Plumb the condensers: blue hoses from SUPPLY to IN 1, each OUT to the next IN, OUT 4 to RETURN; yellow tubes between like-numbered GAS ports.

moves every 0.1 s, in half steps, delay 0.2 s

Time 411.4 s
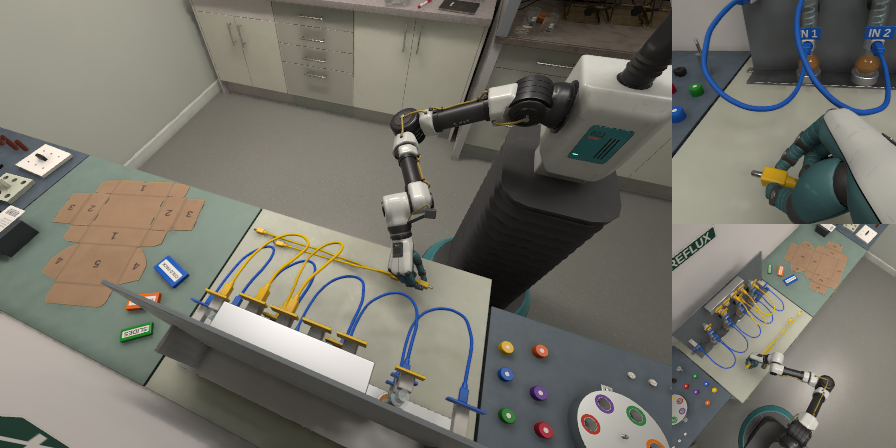C555 R552693336554576464451494413002t516534624i516560625m507543568r490540561l479540554e555656454

R500394465493524506500
R500392470492526508500t501516494i502485494m500501498l500501499
R501390474490526509500t501519493i503482493r499501499l500501499
R500390480490526509500t502522492i504479492
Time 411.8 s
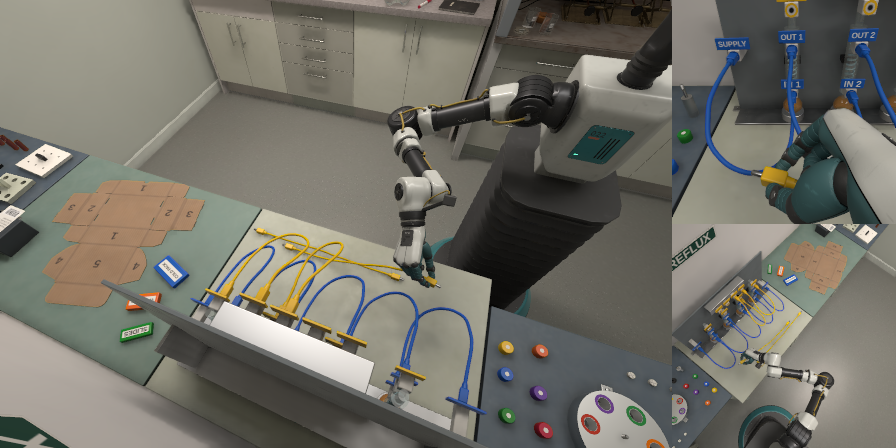C555 R552672328545576453438488422002t516534624i516560625m507543564r490541557l479541552e552654450

R499390487490526509500t503524490i505476489r500502499
R497388492487526510500t503526489i505473488
R496390498485526509500t503527488i505472487
R498390504484524511500
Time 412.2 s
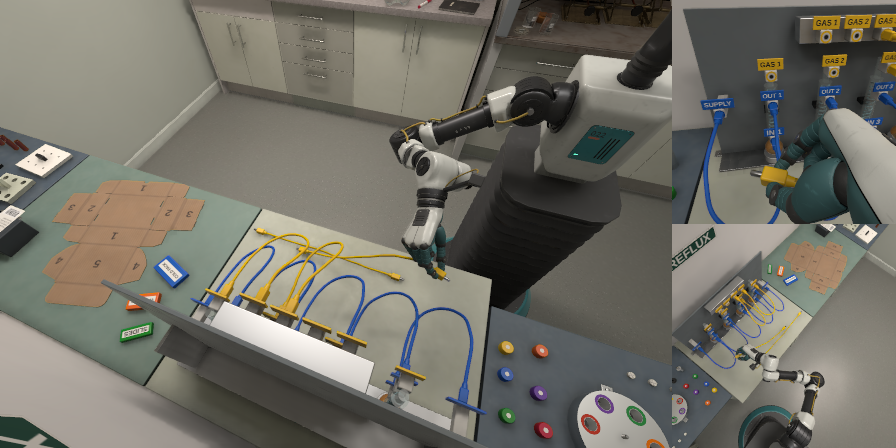C555 R550648324529575440425479437002t516535624i516560625m507544563r490542556l478542551e554663436

R500390509484524511500
R502390514484526511500
R502390521482526512500
R505392524482528512500
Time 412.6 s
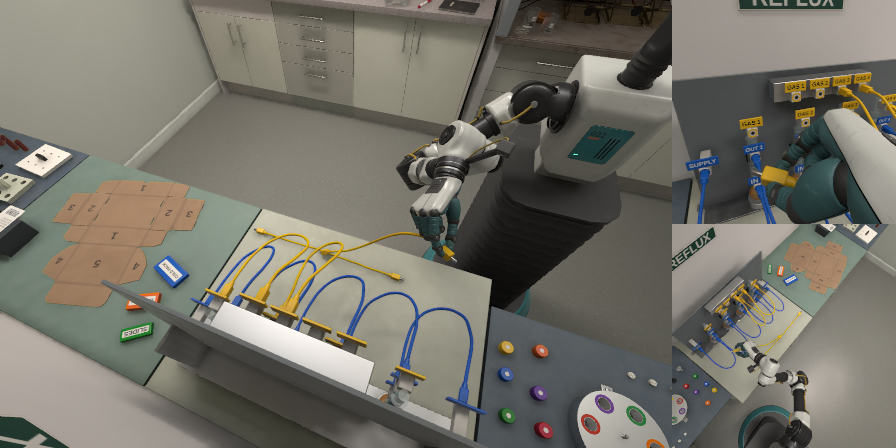C555 R548625324512568428417467455002t516535624i516560625m507544563r490543556l478542551e558669413

R503402528483530510500
R505414528483532508500
R501442527490536507500
R498474523497538501500
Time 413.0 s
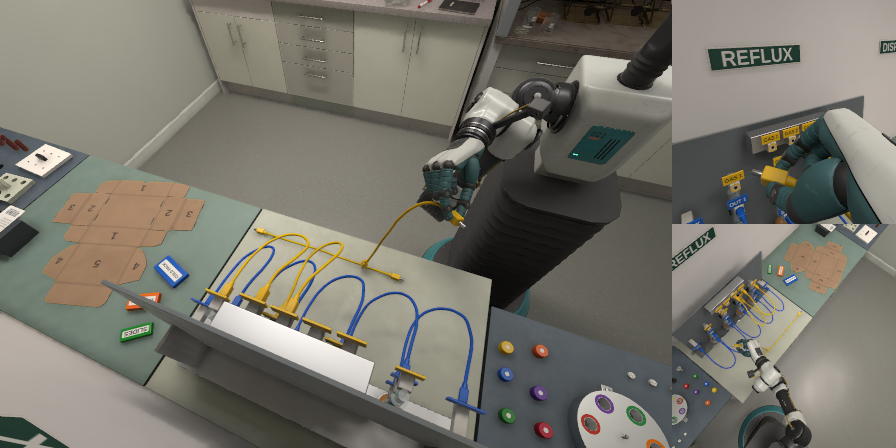C555 R547602329492557419413456478002t516535624i516560625m507544563r490543556l478542551e570665382

R495518517504536491500
R487552510507532484500
R472572494511530481500
R457576479512530479500t503524490i505475489m500501499
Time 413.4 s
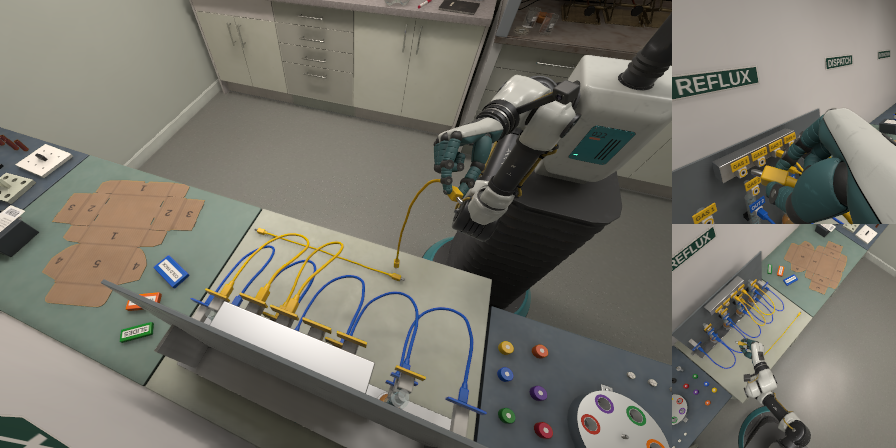C555 R546596334472554421410457503002t516535624i516560625m507544563r490543556l478542551e587659363

R446572463510526478500t502516494i503483493r499501499
R441566450510522478500t501511497i502488496
R437562444509518480500t501513496i502486495
R435560443507516479500t502517494i503483494
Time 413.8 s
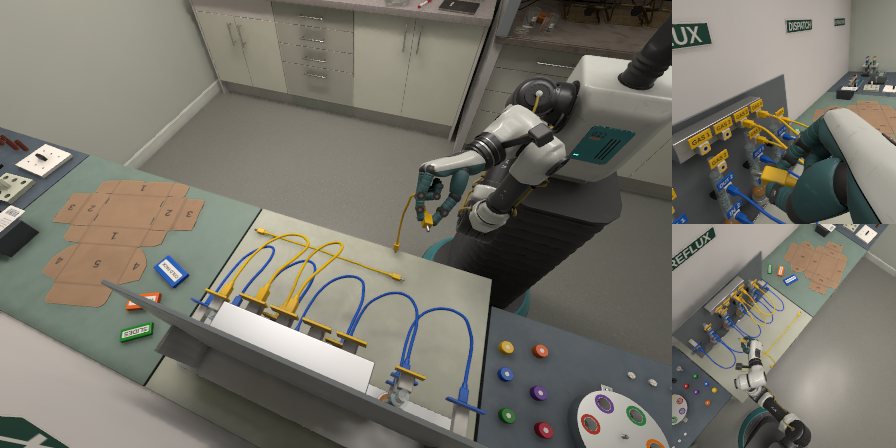C555 R537613330466565432406471520002t516535624i516560625m507545562r490543556l478542551e590667367

R433560444507514479500t502520492i503481492
R432558446506514481500t502523491i504478491
R432558446504514480500t503525489i505475489
R432558446504512480500t503528488i505472487
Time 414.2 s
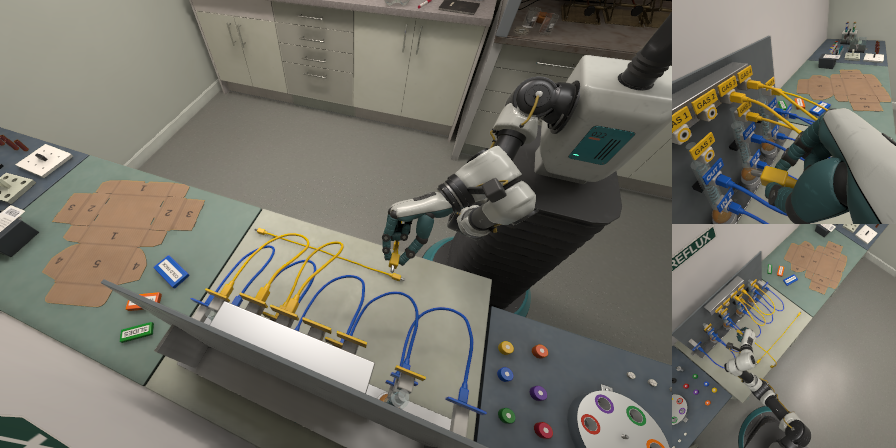C555 R522627318469574440406485530003t516535624i516560625m507545562r490543555l478542551e585666369

R438552447505510483500
R447542446504508486500
R465526450
R481510454
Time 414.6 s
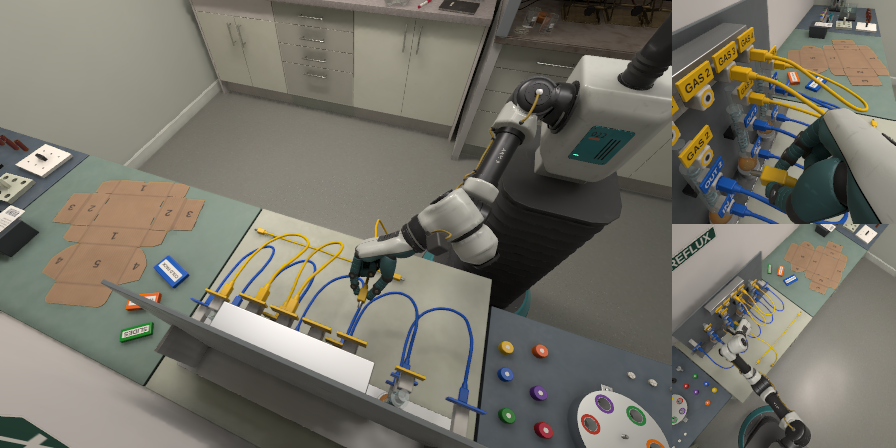C555 R507641307475581447408497539002t516535624i517559625m507545562r490543555l478542551e580659367

R491500466
R494494478
R498494490500500500500t503525489i503475488
Rt502517494i501483493
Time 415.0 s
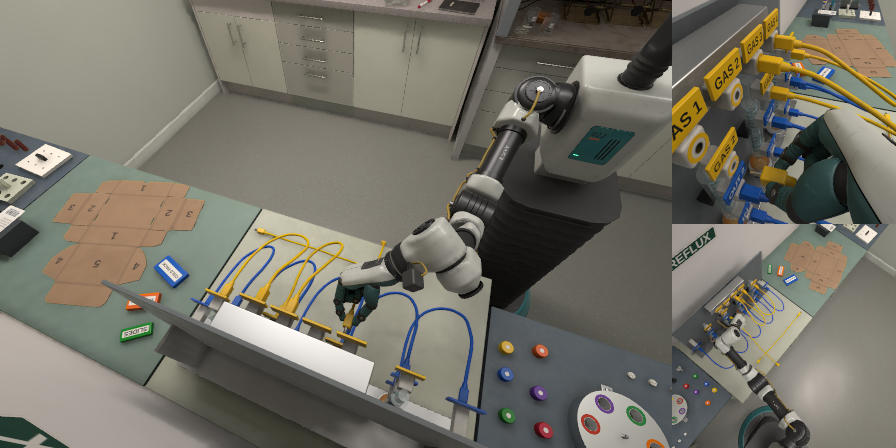C555 R501646297477582447408500540002t516535624i517560625m507545562r490543555l478542551e580651363

R504496502t502512496i500488496
hold
hold
Rt501512496
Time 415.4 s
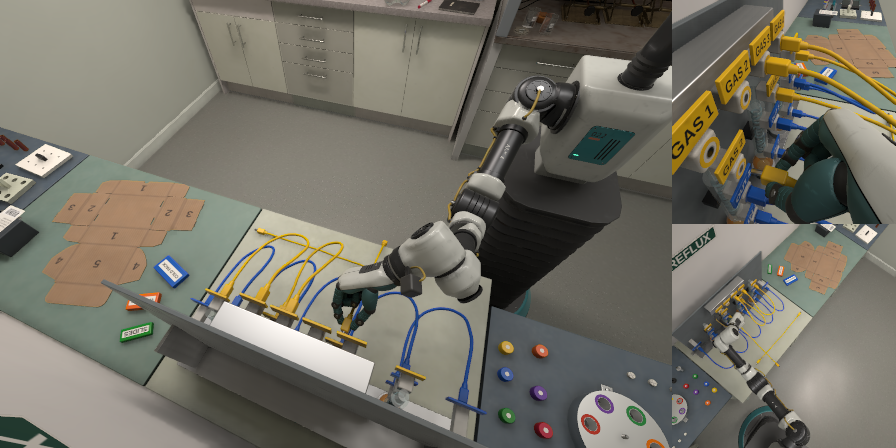C555 R500645296477582447408500540003t517535624i516560625m507545562r490543555l478542551e580650362

hold
hold
hold
hold
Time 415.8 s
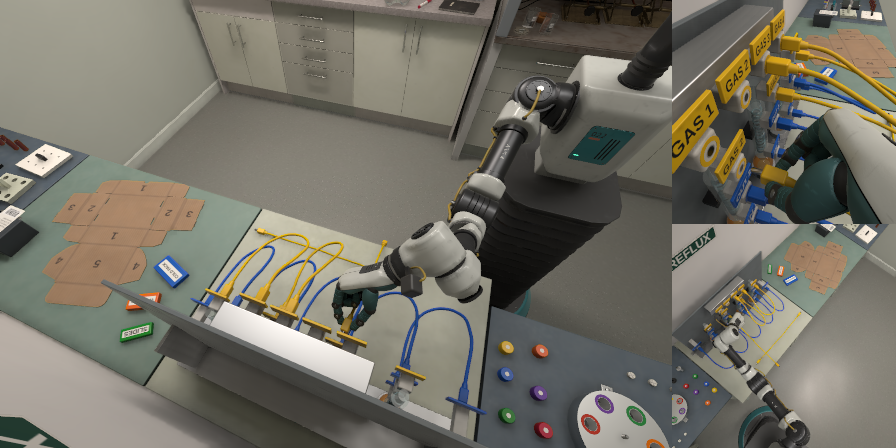C555 R501645296477582447408500540003t517535624i515560625m507545562r490543555l478542551e580650362

R500494496500496500500
R499492488500492500500
R498492486500492500500
R497494488
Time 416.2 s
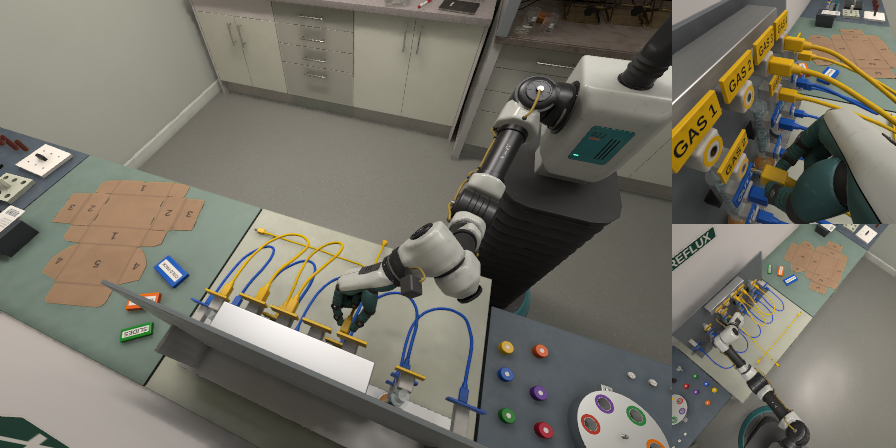C555 R500645295478582447408500538003t517535624i515560625m507545562r490543555l478542551e580650362

hold
Rt502513496i503485495
Rt502516494i503482493
Rt503519493i504479492
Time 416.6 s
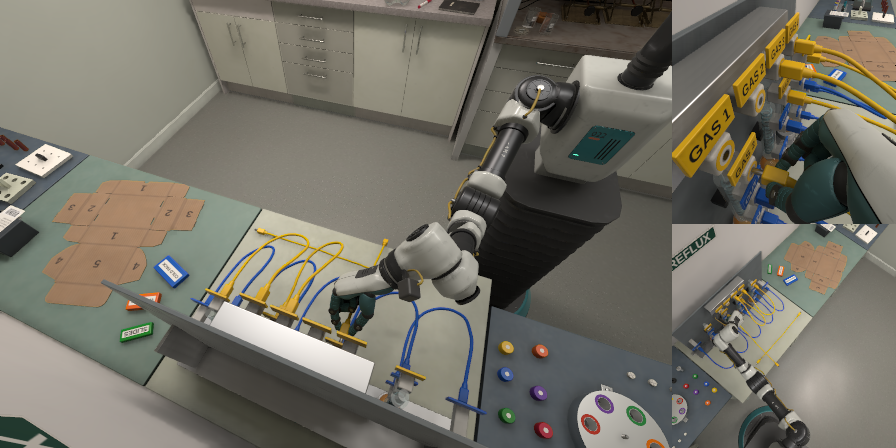C555 R499645293480582447407500536003t516535624i515560625m507545562r490543555l478542551e579647361

Rt503522491i504477490
R503496497t503525489i504474488
R506498501500502500500t503527488i503471486
R510498507500504500500t504526488
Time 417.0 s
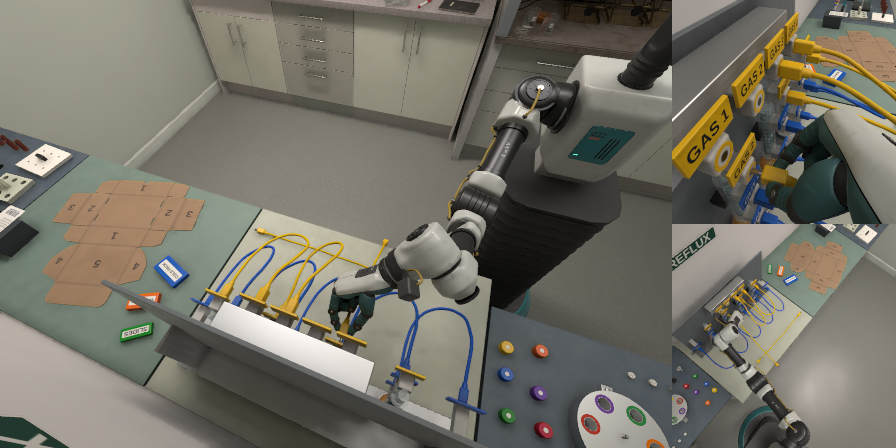C555 R499645293479582447407500536002t516535624i519560626m507545562r490543555l478542551e579647361

R511498514500506500500t505526488
R510496517499506502500t504520493i503478491
R507496514t503511496i502486495
R505496509500502500500i501487495
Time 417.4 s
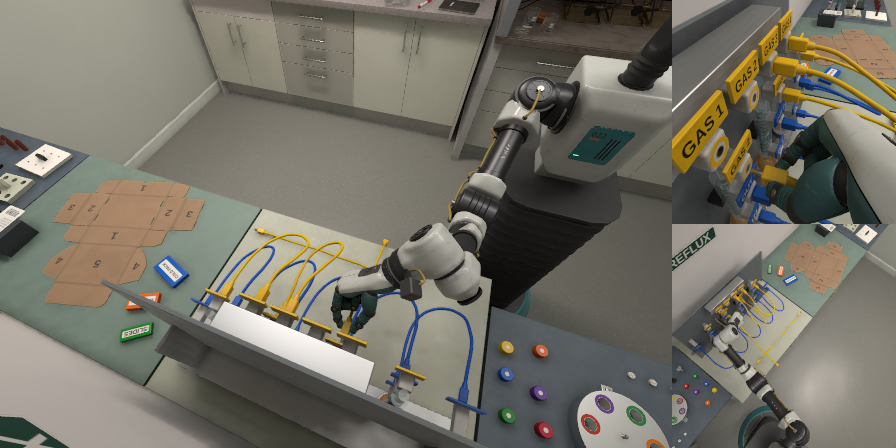C555 R500645294478582447408500539002t517535624i516560625m507545562r490543555l478542551e580649361

hold
hold
hold
Rt500512497
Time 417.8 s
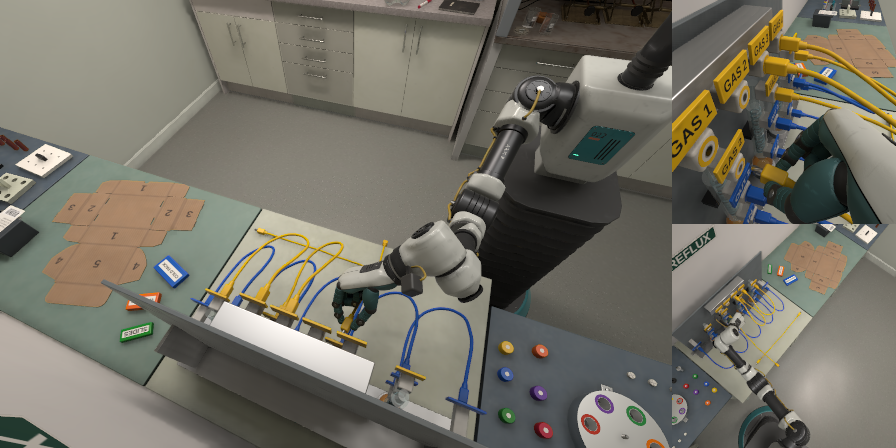C555 R501645296477582447409500540003t518534624i516560625m507545562r490543555l478542551e580650362

hold
hold
hold
R502496496500496500500
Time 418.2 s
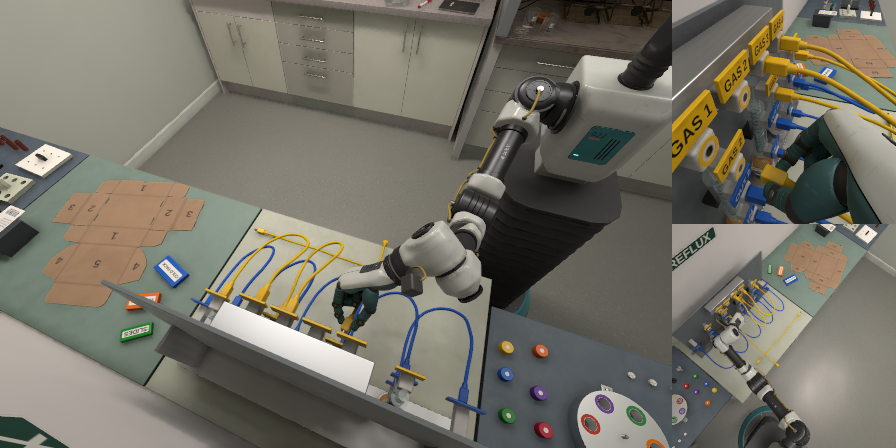C555 R501645296477582447409500540003t518534624i516560625m507545562r490543555l478542551e580650362

R500498491501492498500
R499498488499492497500
R499496488
R498494490500498500500t499513496i502488496
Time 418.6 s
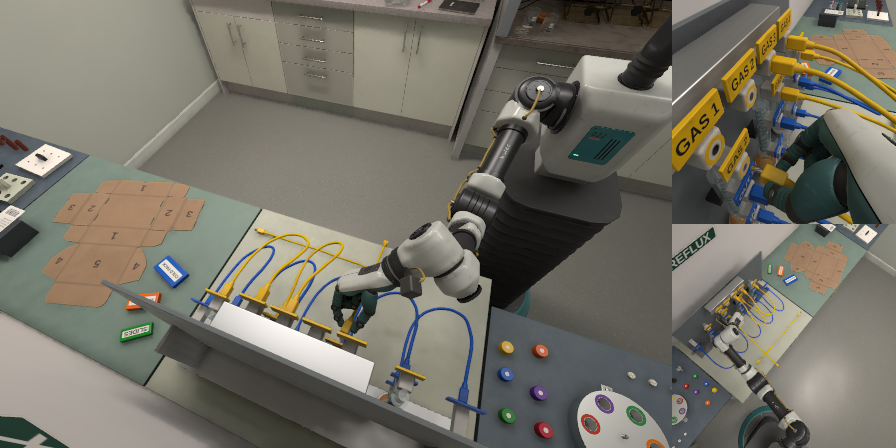C555 R500646294479582447407501537003t518534624i516560625m507545562r490543555l478542551e580649362

R499494493
R502496496
R503496499
Rt501514495i502486495
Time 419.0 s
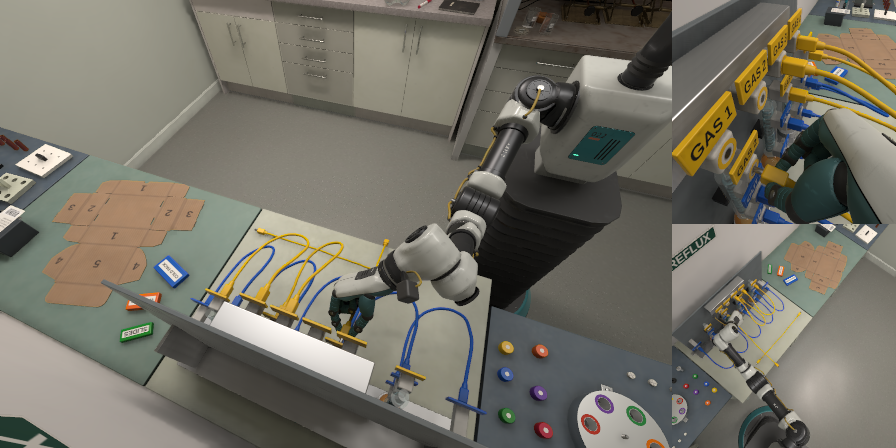C555 R499646292481582446407501536003t517534624i516560625m507545562r490543555l478542551e579647361

Rt502517494i503483494
Rt502520492i504480492
Rt502523491i504477491
Rt502525489i504474488
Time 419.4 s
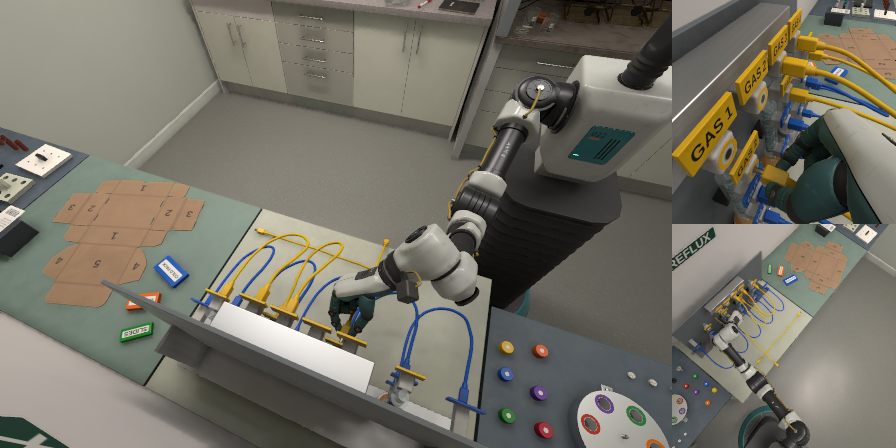C555 R499646292481582446407501536003t517535624i516560625m507545562r490543555l478542551e579647361

Rt503527488i503471486
R504494495499494502500t503526488i502470485
R502492495499490502500t503525489i504472487
R500492491498490499500t503524489i505473487
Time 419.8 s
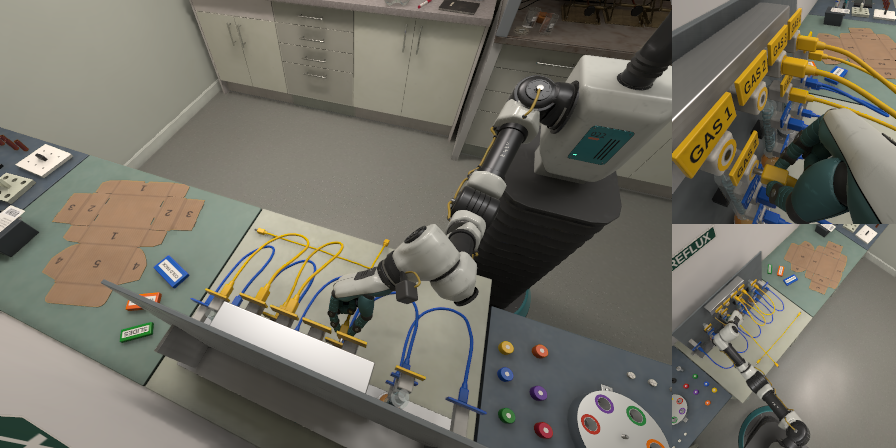C555 R499646292481582446407501536002t516536624i516560625m507545562r490543555l478542551e579647361

R499494487498492499500t504526488i506471486
R504496482
R506498481500498500500
hold
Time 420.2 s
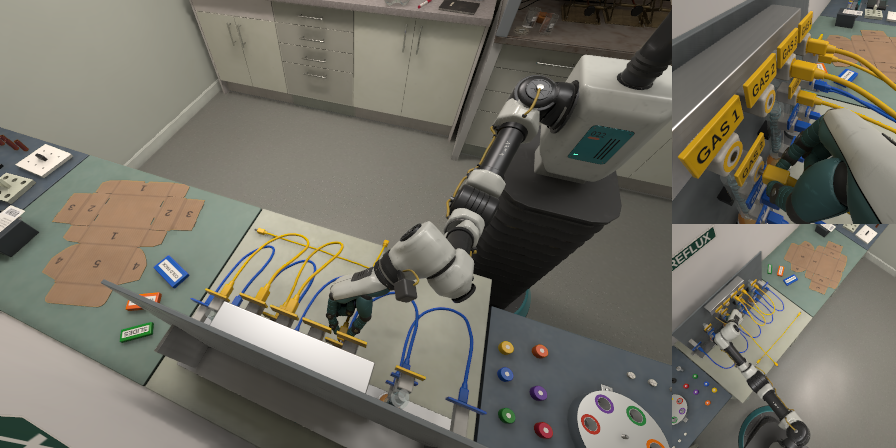C555 R498645291484582445405501530002t516536623i515561625m507545562r490543555l478542551e578646361

R506498485
hold
hold
R503496493t505527487i506468484
